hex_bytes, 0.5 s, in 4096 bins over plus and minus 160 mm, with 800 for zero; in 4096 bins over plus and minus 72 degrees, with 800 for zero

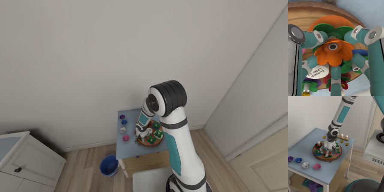R -19 812 448, -3 98 21, -19 -21 96, 52, tips 0 -34 146, 32 -10 146, 20 27 146, -20 28 146, -32 -10 146. Base. Camera 873, 0 63 77, 100 0 0

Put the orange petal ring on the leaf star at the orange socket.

8017F082E800800800C44800800800800800800800800800800800800800800800800800800
